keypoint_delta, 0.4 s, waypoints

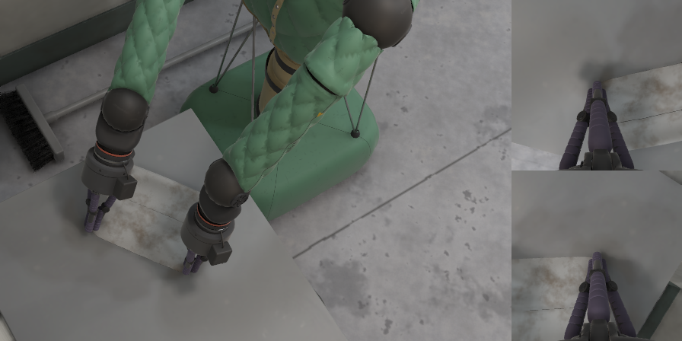R -132 1388 536, -23 80 -55, -95 -31 -6, 4. L 49 1389 463, -20 94 -26, -98 -16 14, 5. Camera 2252, 11 90 43, 99 -12 0

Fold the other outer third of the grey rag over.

R497481512507497495517498490 L508483510488497500495497490
